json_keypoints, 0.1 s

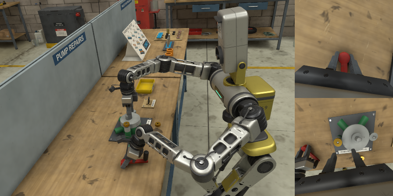R 540 -76 1000, 0 0 -100, -20 -98 0, 47. L 598 135 866, 52 -5 -85, -15 -99 -3, 31. Base. Camera 517 1006 1725, -5 -86 -51, -99 11 -8
{"right": {"points": [540.8, -75.9, 1119.7, 546.9, -43.1, 999.7, 533.8, -108.5, 999.7]}, "left": {"points": [535.5, 141.7, 968.5, 594.3, 110.1, 865.6, 602.1, 160.2, 867.2]}, "base": [0.0, 0.0, 0.000]}

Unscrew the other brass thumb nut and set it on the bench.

{"right": {"points": [559.1, -68.6, 1123.3, 569.3, -36.6, 1003.4, 549.8, -100.4, 1003.3]}, "left": {"points": [535.8, 141.8, 968.7, 595.1, 115.2, 865.8, 601.4, 155.4, 867.1]}, "base": [0.1, 0.0, 0.000]}
